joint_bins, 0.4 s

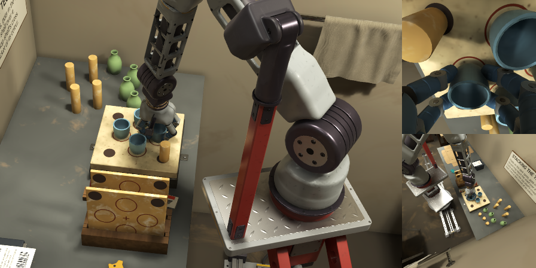R joints -40 45 124 -71 14 46, 618 250 858, 22 -11 -97, 45 89 0, 26, tips 19 -20 147, 18 22 147, -18 22 146, -18 -22 146. Torso joints 511. Base. Camera -536 567 2054, 66 -26 -70, -27 -96 9

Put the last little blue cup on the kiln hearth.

128 128 128 128 128 128 91 128 120 128 128 134 128 128 136 128 128 121 128 128 128 128 128
